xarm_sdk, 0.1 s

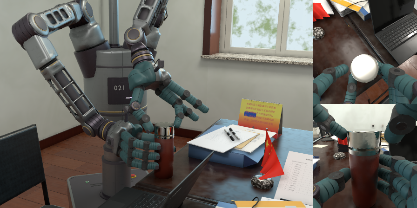R 834 -16 847, 83 55 -9, 55 -84 0, 61, tips 0 -46 231, 37 42 234, 0 43 234, -37 43 234. L 833 -11 952, 61 12 -79, 19 -98 0, 80, tips 0 55 232, 37 -164 207, 0 -53 234, -37 -164 207. Camera 2007 -422 1319, -92 30 -23, 31 95 1
right.set_servo_cartesian([833.8, -16.2, 847.4, -179.5, -85.1, 32.9])
right.set_gripper_position(258)
right.move_thumb(0.0, -46.5, 231.4)
right.move_index(36.8, 42.3, 234.1)
right.move_middle(0.0, 43.0, 233.9)
right.move_ring(-36.8, 42.9, 233.9)
left.set_servo_cartesian([833.2, -11.4, 951.6, 179.8, -38.1, 11.2])
left.set_gripper_position(337)
left.move_thumb(0.0, 55.1, 231.9)
left.move_index(36.8, -164.1, 206.8)
left.move_middle(0.0, -53.2, 234.1)
left.move_ring(-36.8, -164.1, 206.7)

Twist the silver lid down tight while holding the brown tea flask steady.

right.set_servo_cartesian([832.7, -17.2, 843.5, -178.8, -84.9, 32.1])
right.set_gripper_position(195)
right.move_thumb(0.0, -20.3, 223.4)
right.move_index(36.9, 26.7, 230.3)
right.move_middle(0.0, 27.9, 230.3)
right.move_ring(-36.9, 27.9, 230.4)
left.set_servo_cartesian([834.5, -14.7, 951.9, 179.9, -38.2, 20.8])
left.set_gripper_position(339)
left.move_thumb(0.0, 55.1, 232.0)
left.move_index(36.9, -164.0, 206.9)
left.move_middle(0.0, -54.0, 234.2)
left.move_ring(-36.9, -164.3, 206.5)
